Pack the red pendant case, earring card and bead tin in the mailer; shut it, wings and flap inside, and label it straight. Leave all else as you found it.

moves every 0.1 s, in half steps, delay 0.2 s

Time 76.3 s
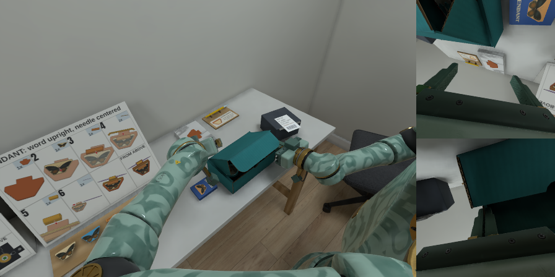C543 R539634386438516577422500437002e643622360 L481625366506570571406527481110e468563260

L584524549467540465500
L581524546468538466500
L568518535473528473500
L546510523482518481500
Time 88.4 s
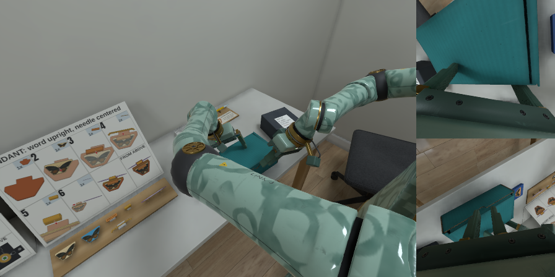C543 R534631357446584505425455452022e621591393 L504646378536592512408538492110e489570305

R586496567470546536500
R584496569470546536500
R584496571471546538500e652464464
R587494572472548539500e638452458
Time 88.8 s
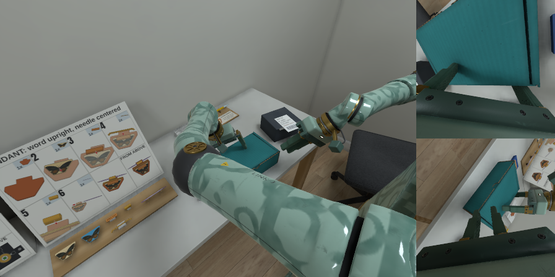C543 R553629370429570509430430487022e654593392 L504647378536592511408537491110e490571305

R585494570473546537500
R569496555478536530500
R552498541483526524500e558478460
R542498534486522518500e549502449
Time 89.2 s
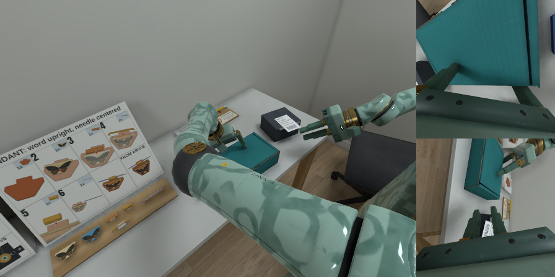C543 R571628384418552522452415523022e683584384 L504647378536592512408537491110e490571305

R542498534488522517500e545518434
R544498537486524518500e546524423
R549498540485526520500e542528414
R537500532491520515500
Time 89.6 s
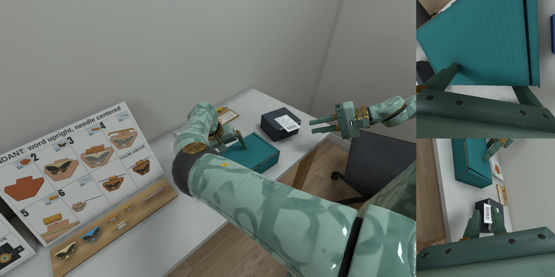C543 R580627391415543530469413538022e695582373 L504647378536592512408538491110e490571305

R518502516
R502500503500502503500
hold
R500500500
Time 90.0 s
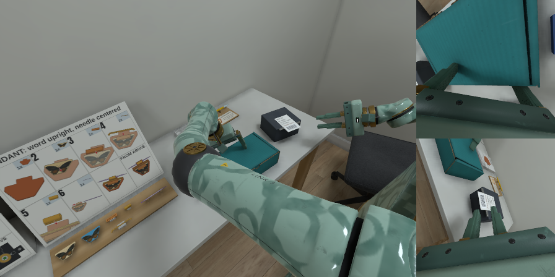C543 R586627397415538537481413546022e701586361 L504647378536592512408537491110e490571305

hold
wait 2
R497498500
hold
hold
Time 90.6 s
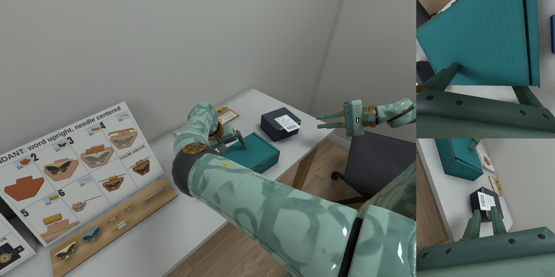C543 R586627397415538537481413546022e701586361 L504647378536592511408538491110e490571305

R488508504500500500518 L500506500
R477516510500498500500e479526506 L500508500
R468524515e471536508
R464526516500496500500e467538510 L497504500
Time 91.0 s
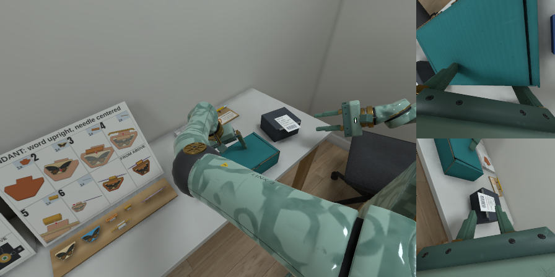C543 R584628397415538537481413546040e700587362 L504647378536592512408538491110e490571305

R465524514e467534510 L497476502
R471518512e472528507 L492444503
R476512508e477522506 L484416490506500508500
R478510507e478518504 L474410467511502511500
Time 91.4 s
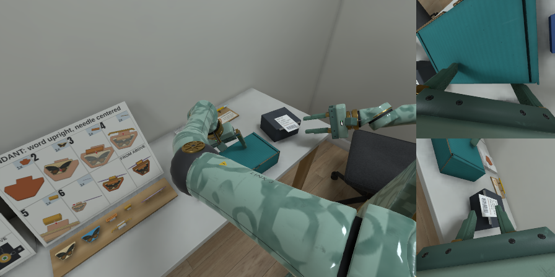C543 R577633401414537535481413545040e693595363 L503644379536593511408537491110e489570305

R479510506e478518504 L462422441520502515500
R479508506e480518503 L458440426525504519500
R481510508e481516505 L464456432524504517500
R481506508e481512508 L474464447517502512500
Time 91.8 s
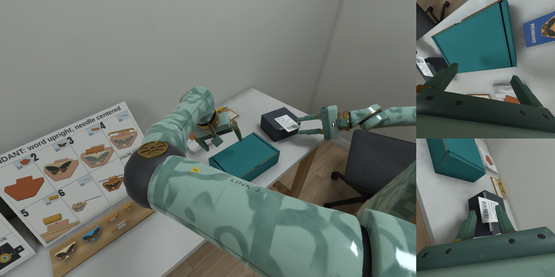C543 R572636402414538535481413546040e688600364 L497627370527594521404528495110e478557294

R490504503499498498500e488506504 L487482470509502505500
Re497502502
R501500502500500500500
hold
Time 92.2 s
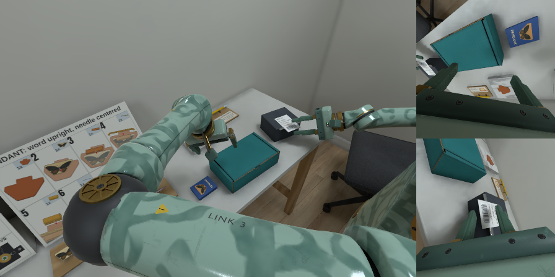C543 R569637404414538534480413546040e685602365 L492621361520593531402521500110e470552277

R500498500500500500460 L500498500500500500460
L500498500500500500460
L500500500500500500460
L502500499500500500460
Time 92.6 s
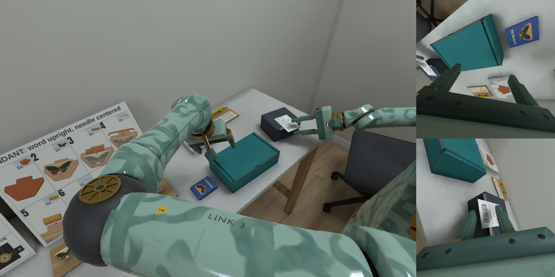C543 R569637404414538534480413546040e685602365 L492621361520593531402521500082e470552276

L502500499500500500460
L499498498500500500476
hold
L500500500
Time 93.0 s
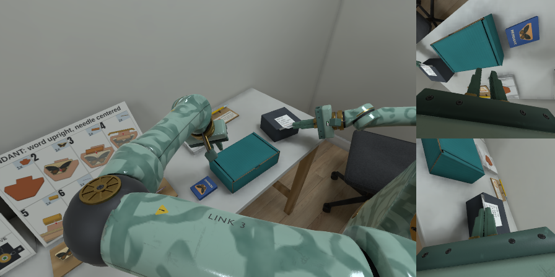C543 R569636404414537535480413545000e685602365 L492621361520593531402521500004e470552276

hold
hold
R502504496
R504480492
